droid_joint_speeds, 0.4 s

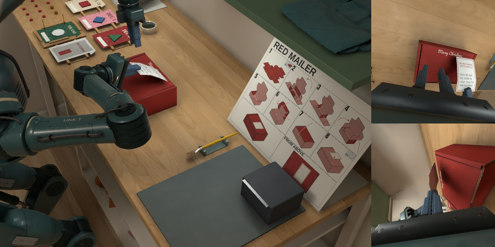R joints 105 40 -107 135 -159 69 14, 483 -57 157, 88 32 -36, -38 1 -92, 0. L joints 112 20 -105 67 -59 85 -137, 551 74 162, -2 -21 -98, -3 -98 21, 26. Torso joints 266. Base. Camera 16 -1075 965, 39 61 -68, 84 -54 0

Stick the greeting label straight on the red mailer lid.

[-0.03, -0.29, 0.01, -0.12, 0.01, 0.14, 0.11, 1.00, 0.00, 0.00, 0.00, 0.00, 0.00, 0.00, 0.00, 0.76, 0.001, 0.000, 0.000, 0.000]
